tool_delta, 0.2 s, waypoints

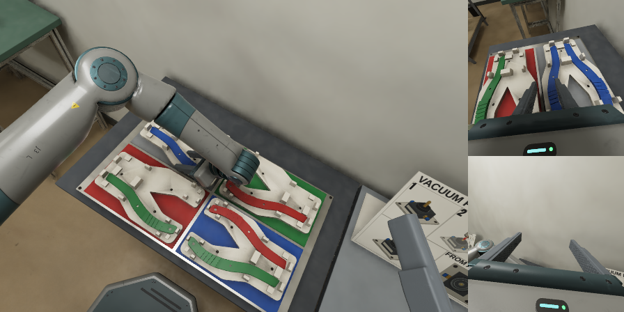R 249 235 50, 0 7 100, 97 24 -2, 128. L -59 755 373, -58 72 39, 55 0 83, 48. Base. Camera 803, 11 88 47, 99 -13 0

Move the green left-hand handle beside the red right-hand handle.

R500500500500500500500 L503438489500503500500 B500500500
